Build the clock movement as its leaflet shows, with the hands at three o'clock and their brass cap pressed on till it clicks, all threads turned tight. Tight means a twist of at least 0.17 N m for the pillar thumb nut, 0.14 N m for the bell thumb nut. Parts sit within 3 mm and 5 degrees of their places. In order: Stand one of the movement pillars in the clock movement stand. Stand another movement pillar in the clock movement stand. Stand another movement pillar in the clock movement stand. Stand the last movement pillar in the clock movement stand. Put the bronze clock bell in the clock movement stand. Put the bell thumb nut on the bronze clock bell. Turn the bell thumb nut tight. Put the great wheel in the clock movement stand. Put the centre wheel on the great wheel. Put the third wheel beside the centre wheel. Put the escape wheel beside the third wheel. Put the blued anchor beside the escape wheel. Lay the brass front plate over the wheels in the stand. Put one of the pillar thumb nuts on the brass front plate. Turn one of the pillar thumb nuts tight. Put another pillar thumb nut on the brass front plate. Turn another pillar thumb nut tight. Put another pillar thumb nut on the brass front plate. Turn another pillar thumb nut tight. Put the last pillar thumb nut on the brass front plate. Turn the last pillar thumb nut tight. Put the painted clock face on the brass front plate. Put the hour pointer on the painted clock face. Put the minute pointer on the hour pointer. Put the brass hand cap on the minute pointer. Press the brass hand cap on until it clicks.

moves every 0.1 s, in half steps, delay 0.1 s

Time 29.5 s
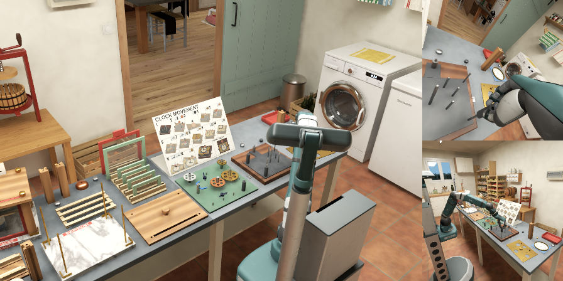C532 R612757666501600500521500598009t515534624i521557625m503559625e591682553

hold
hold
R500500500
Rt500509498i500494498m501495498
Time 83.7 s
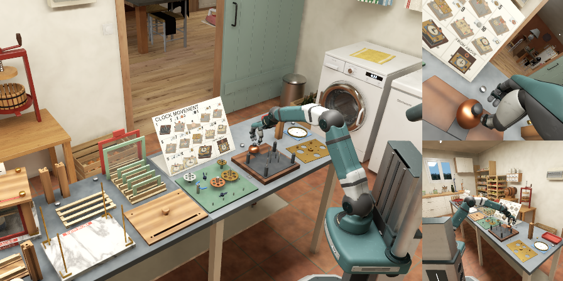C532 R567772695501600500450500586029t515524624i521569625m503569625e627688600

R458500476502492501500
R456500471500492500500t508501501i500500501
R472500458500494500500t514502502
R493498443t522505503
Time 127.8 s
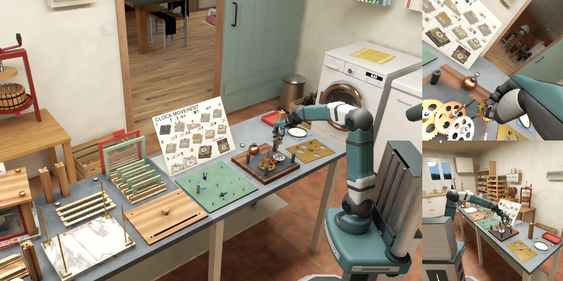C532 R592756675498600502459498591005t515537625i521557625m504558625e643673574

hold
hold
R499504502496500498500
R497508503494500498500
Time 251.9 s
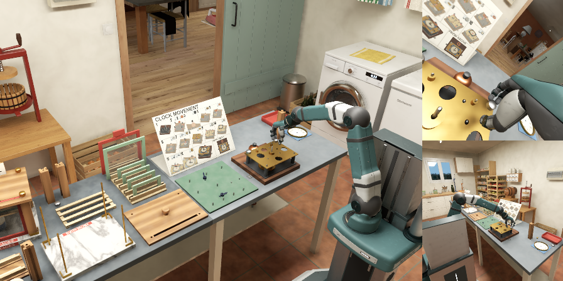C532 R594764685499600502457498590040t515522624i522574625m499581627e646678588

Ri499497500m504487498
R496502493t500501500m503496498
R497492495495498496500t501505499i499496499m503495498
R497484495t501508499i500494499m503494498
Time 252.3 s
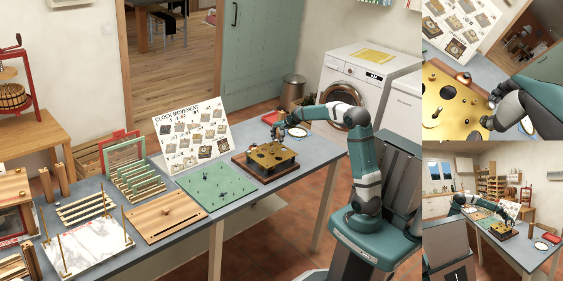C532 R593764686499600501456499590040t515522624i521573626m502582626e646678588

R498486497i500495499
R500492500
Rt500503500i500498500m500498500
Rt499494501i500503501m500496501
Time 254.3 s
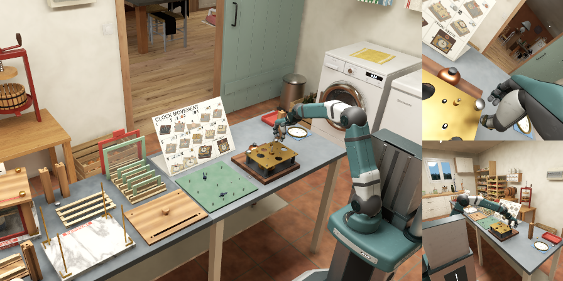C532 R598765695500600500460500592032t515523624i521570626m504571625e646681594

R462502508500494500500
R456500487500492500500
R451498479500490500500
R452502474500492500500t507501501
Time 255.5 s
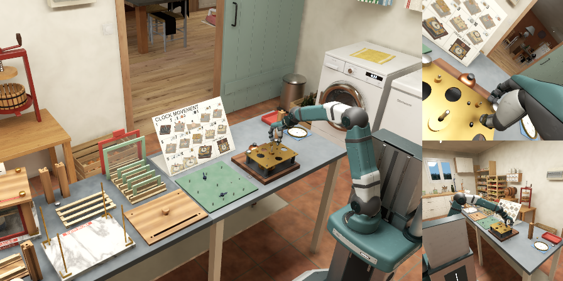C532 R591765685500600501455500589034t516524624i521570626m511575626e645678588

R560504562500512500500m491492498
R546504577m489490498
R504508559m498495499
R472500534499498498500m501500500
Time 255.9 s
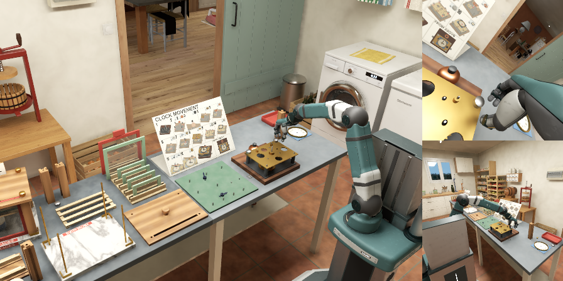C532 R599765695500600500460500592031t515523624i521571626m503569625e646680593

R462500508500494500500
R456500488500492500500m501502501
R450500477501490502500
R453502471500492500500
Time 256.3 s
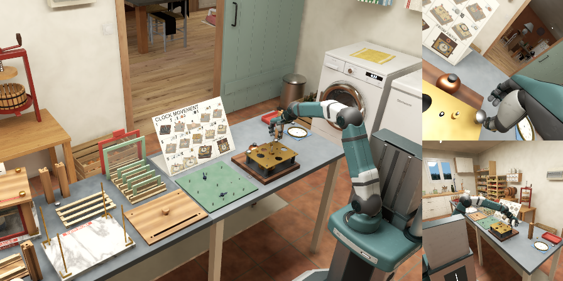C532 R591764696501600500456500590033t505522624i521570626m504570625e643683597

R472506461500494500500t515504501
R495508451t514507501
R518500450t505503500
R530498462501502502500t499500500
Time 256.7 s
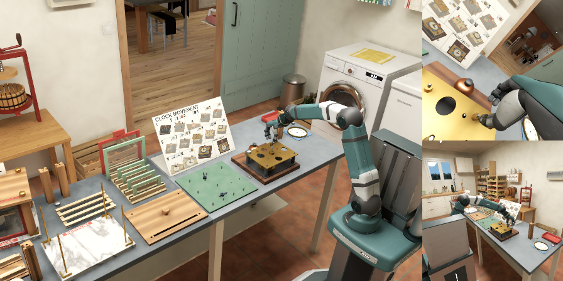C532 R587765688501600500452500588031t517524625i521570626m504570626e642681593

R542500492500506500500
R553500516500510500500
R568502528497514499500m499496499
R572502540497514499500m495494499
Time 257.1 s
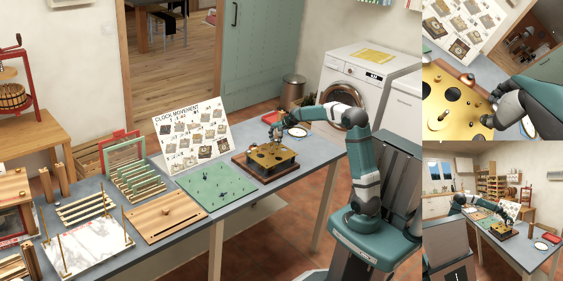C532 R592765685500600501455499589034t515524625i521570626m510576627e645678588

R559504560497512499500m491491498
R527512554497506499500i498496499
R477506519500498500500m499498499
R460500490500492500500
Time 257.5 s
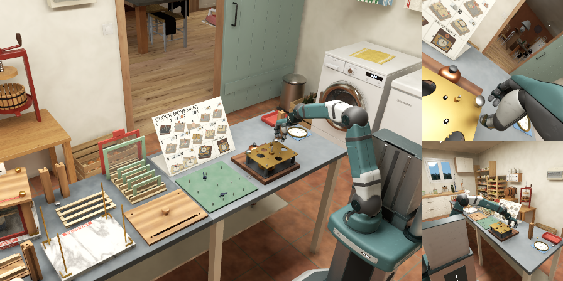C532 R598765694500600500460500592031t515523625i521570625m503569625e646680593

R473496487m501501501
hold
R497500499m500501500
hold
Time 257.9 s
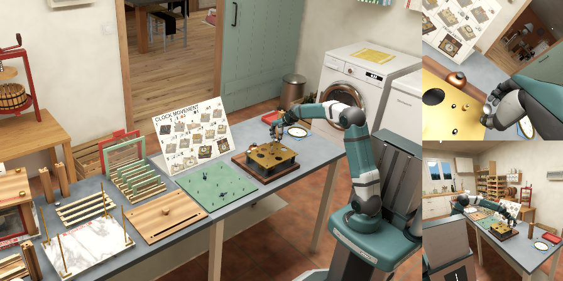C532 R593765692500600500457500590031t515523625i521570625m504570626e644681593

R500500500
R503500501
R520502509500504500500
R541502519500508500500
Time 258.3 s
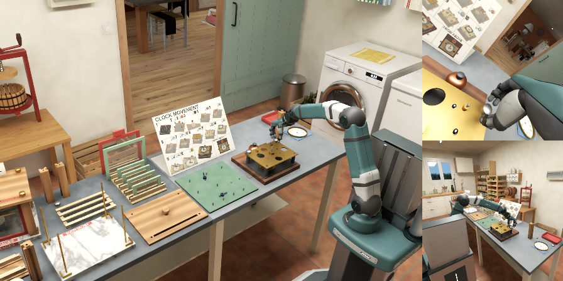C532 R593765692500600500457500590032t515523625i521570625m504570625e644681593

R527502531
R495500534
R469502518500496500500
R459500495502492499500
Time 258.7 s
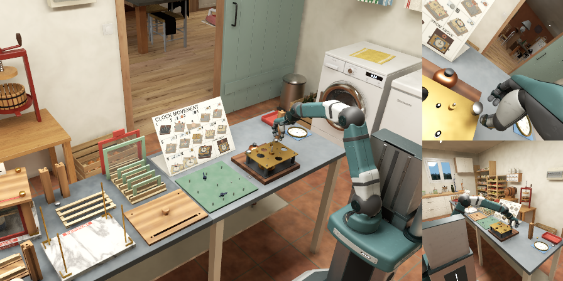C532 R596765698500600500460500592032t515523625i521570625m504570625e645682596

R455500481503490501500
R448500478501490502500t507501500
R460502466t510504500
R482508452498496501500t515506501
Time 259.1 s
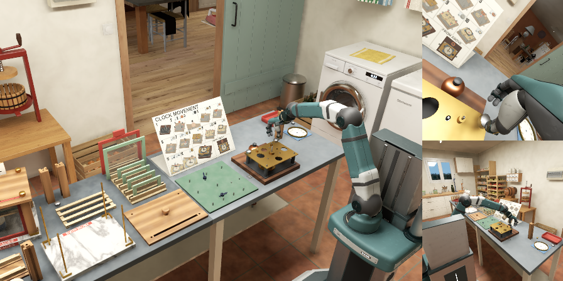C532 R588764694501600501454500589037t503518623i521570625m504570625e642683596

R504508447t512507500
R523498450t504501500
R536498475500504500500t500499500
R548500505500508500500
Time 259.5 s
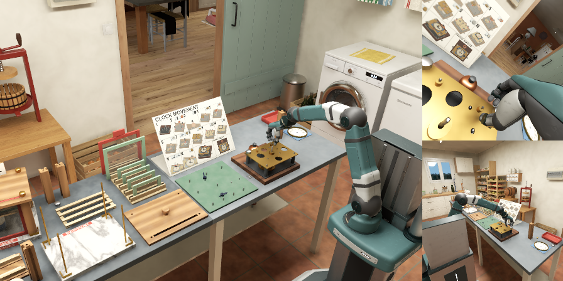C532 R589765684500600500453500588031t518525624i521570625m504571625e644679590

R560502524499512498500
R574502531497514499500m497496500
R567504550497514499500m493493499
R546510566m491490499
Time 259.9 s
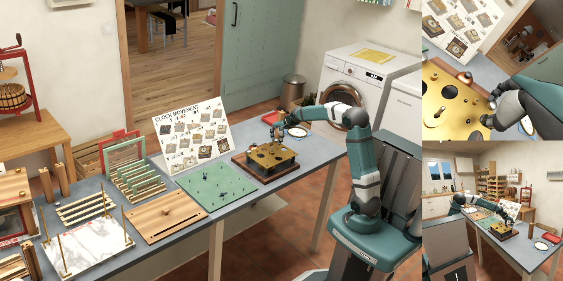C532 R595764686500600501457499590038t516524624i524573626m508580626e646678588

R510512560i498494499m498492498
R480502546500500500500i499498500m500499500
R466498522503496501500m501500500
R459498495500492500500
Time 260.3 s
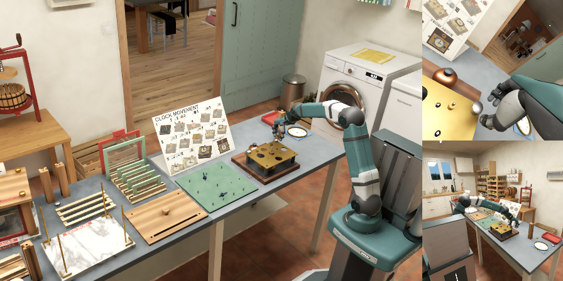C532 R596765698500600500460500592031t516523624i521570625m503569625e645682596

R452500481500490500500
R447500477500490500500
R461504465501492502500t512503501
R484510453t514506501
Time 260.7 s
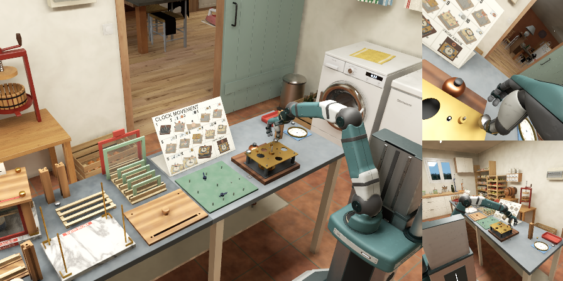C532 R587764694501600500453500588037t507518624i521570625m504570625e642683596

R510506449t508505500
R524498452t501501500
R535500477500504500500
R546500506499508498500t498499500
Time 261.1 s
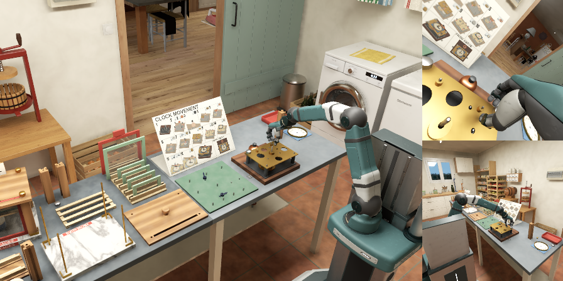C532 R589766684500600501453499588031t517524624i521570625m504570625e644679589

R560500524497512499500
R574500531497514499500m497496499
R565502547498514501500t499500500
R537506555i497499500m497486498
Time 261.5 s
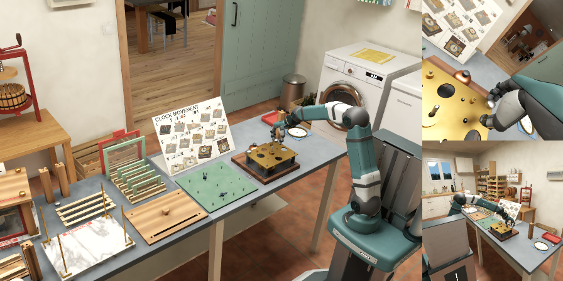C532 R595765687500600501457499590038t516523624i527572626m505581627e646678588

R505510542497502499500m499491498
R467506507499494498500i498498499m500498500
R466498484502492499500m501501500
R485498491500496500500i499500500
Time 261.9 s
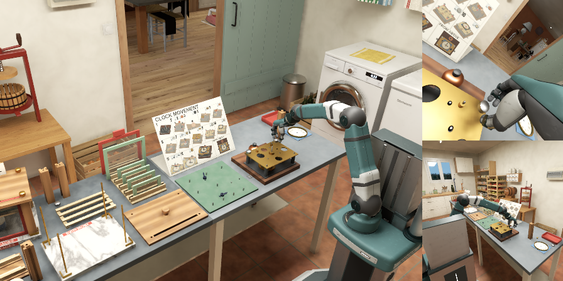C532 R594765692500600500457500590031t515523624i521570625m504569625e645681593

R494500499
R497500499
hold
hold
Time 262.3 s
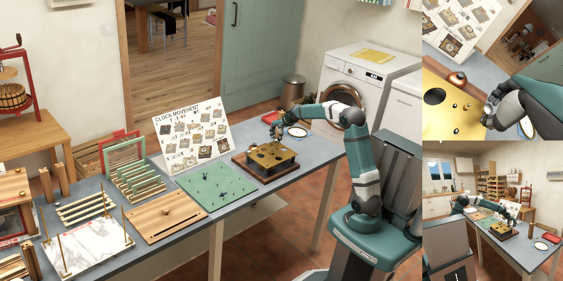C532 R593765691500600500456500590032t515523624i521570625m504570625e644681593

R501474502
R501446502
R503418501
R502404499
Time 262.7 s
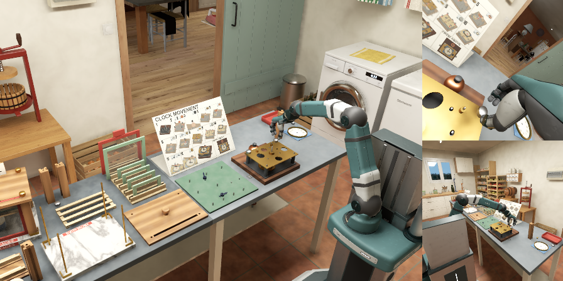C532 R593758692500600500456500590032t515523624i521570625m504570625e645680592

R500396500
R500394500
R500408500
R500426500
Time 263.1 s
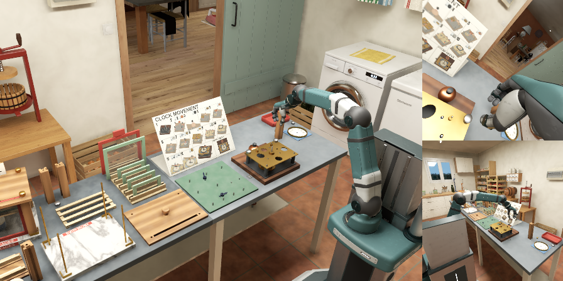C532 R593737692500600500456500590032t515523624i521570625m504570625e647678588

R500458500
hold
hold
hold
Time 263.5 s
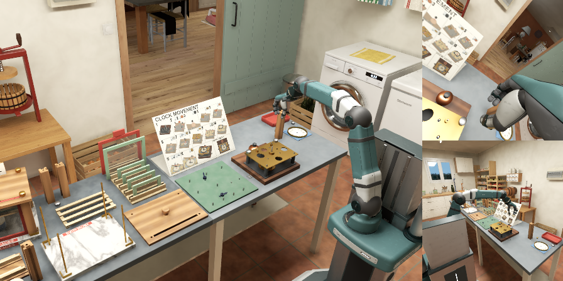C532 R593730692500600500457500590032t515523624i521570625m504570625e647677587

R500500500
hold
R497498499
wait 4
B502500500
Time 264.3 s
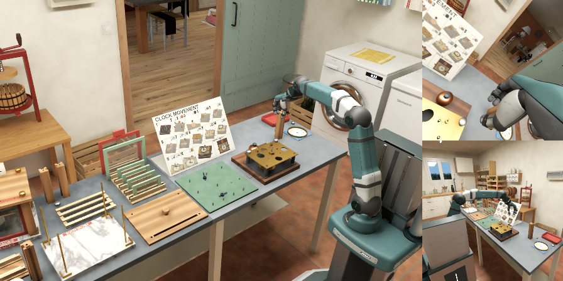C532 R593730691500600500456500590032t515523624i521570625m504570625e647677587

B506500500
B512500499
B517500498
B521500498
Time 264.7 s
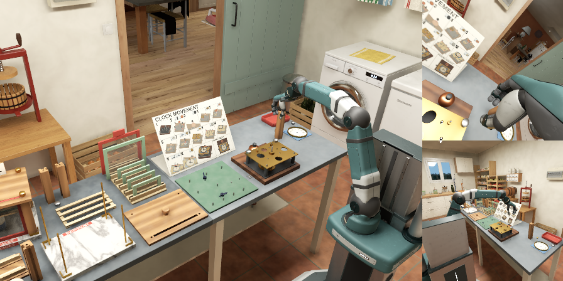C532 R591730690500600500457500590032t515523624i521570625m504570625e645677586

B525500497
B530500497
B535500496
B539500496
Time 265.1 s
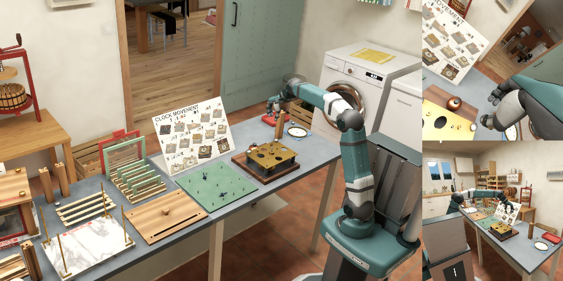C532 R583730684500600500457500590032t515523624i521570625m504570625e637677580

B543500495
B547500495
B552500494
B556500494
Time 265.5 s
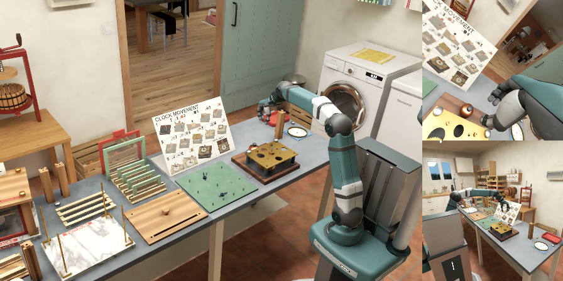C532 R570730675500600500458500591032t515523624i521570625m504570625e624677571

B558500493
B561499493
B564499493
B568499494
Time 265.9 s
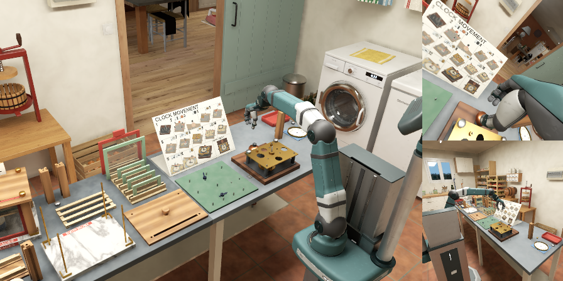C532 R553730663500600500460500592032t515523624i521570625m504570625e605677558

B571500495
B572500493
B574499492
B575499491
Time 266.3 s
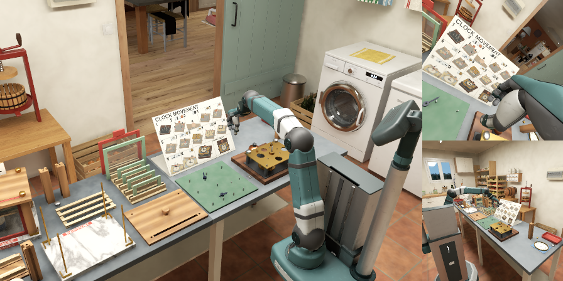C532 R530730648500600500462500592032t515523624i521570625m504570625e581677542

B577499493
B579500493
B580499492
B580499492
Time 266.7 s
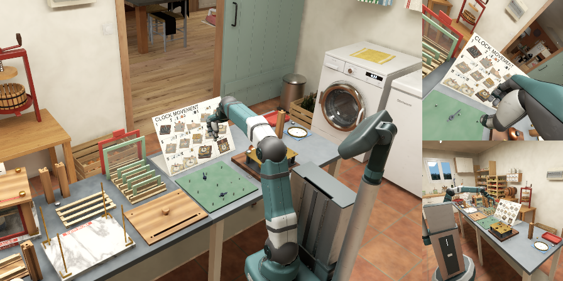C532 R506730632500600500464500593032t515523624i521570625m504570625e555677526

B581499492
B580500493
B580499492
B579499491
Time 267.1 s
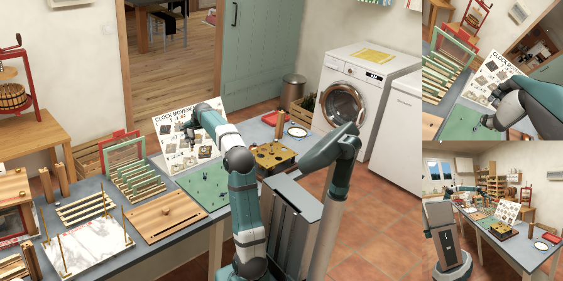C532 R481730617500600500466500594032t515523624i521570625m504570625e527677510

B579499492
B577500494
B576500493
B574499492
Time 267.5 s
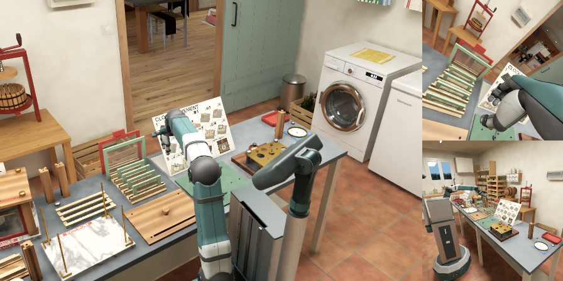C532 R456730603500600500468500595032t515523624i521570625m504570625e500677495

B571499491
B569500493
B566500495
B564500493
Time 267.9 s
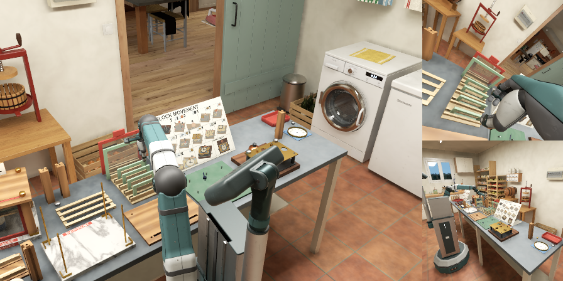C532 R433730591500600500470500595032t515523624i521570625m504570625e475677481

B561499493
B558500493
B553500495
B550500496
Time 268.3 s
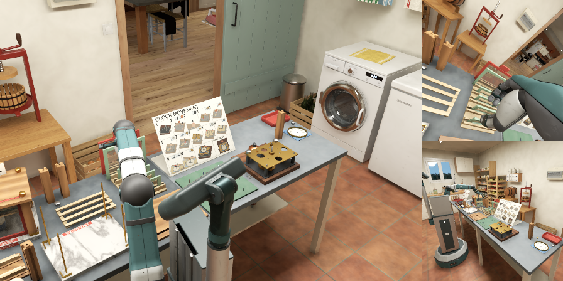C532 R414730581500600500472500596032t515523624i521570625m504570625e453677470

B546500494
B543500495
B539500495
B533500496
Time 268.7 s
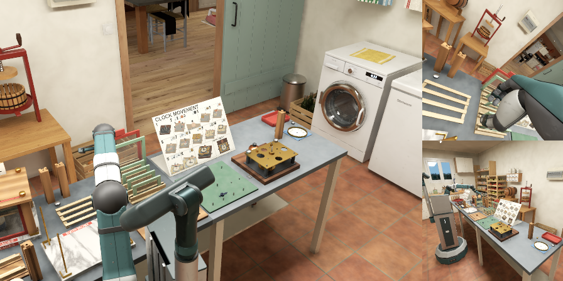C532 R399730573500600500473500596032t515523624i521570625m504570625e436677462

B529500497
B524500498
B520500498
B515500498
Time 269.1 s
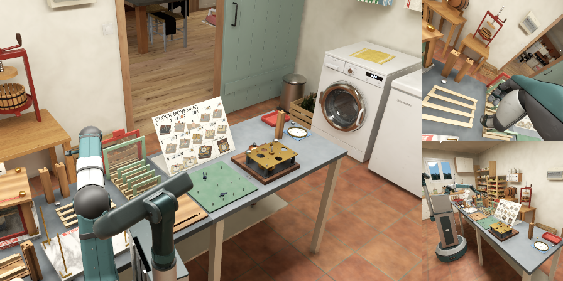C532 R390730569500600500474500597032t515523624i521570625m504570625e425677457

B510500499
B505500499
hold
hold
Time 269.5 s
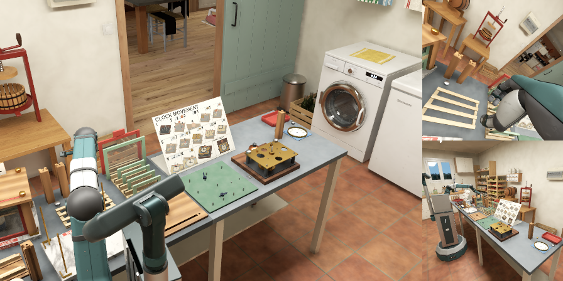C532 R387730568500600500475500597032t515523624i521570625m504570625e421677455

hold
R497502500t500499500i500501500
R487514504500504506500
R476530506501510510500
R466544510501514516500
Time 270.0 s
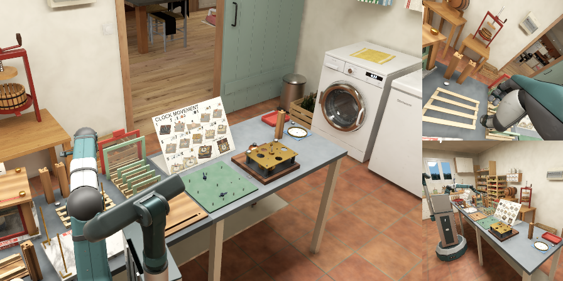C532 R387731568499600500476500597032t515523624i521571626m504570625e420678455

R459550512502516517500
R454552513501516518500
R454554513501516518500
R456554514502516520500
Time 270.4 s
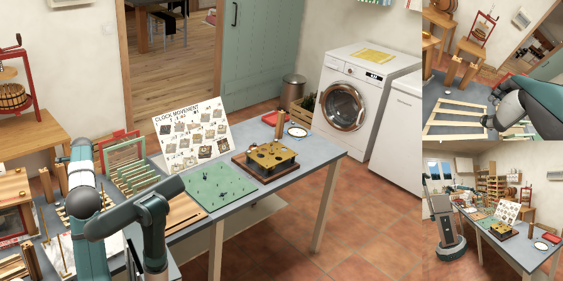C532 R378740570487599501486497599033t515523624i521571626m504570625e418679458

R454554513501516521500
R454554513501516521500
R456554512500516520500
R456554512500516520500
